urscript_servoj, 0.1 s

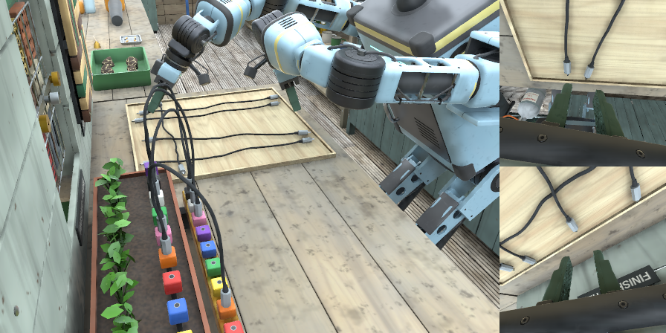R joints 138 11 -118 55 -86 58 -114, 763 -130 115, 53 -3 -85, 30 94 15, 30. L joints 127 5 -86 87 -65 98 75, 404 -46 112, -34 3 -94, -17 -98 3, 30. Torso joints 354. Base. Camera 828 970 577, -24 -82 -52, -96 28 0
servoj([2.4017, 0.1864, -2.0579, 0.9517, -1.5022, 1.0120, -1.9916]) # right
rq_move(185) # right
servoj([2.2122, 0.0789, -1.5081, 1.5169, -1.1314, 1.7140, 1.3024]) # left
rq_move(185) # left
set_torso([0.354])
set_base([0.000, 0.000, 0.0000])

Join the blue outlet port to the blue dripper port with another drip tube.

servoj([2.3316, 0.1426, -2.0309, 0.8139, -1.4765, 1.0213, -2.3238]) # right
servoj([2.1754, 0.0351, -1.5316, 1.4978, -1.0954, 1.7193, 1.3507]) # left
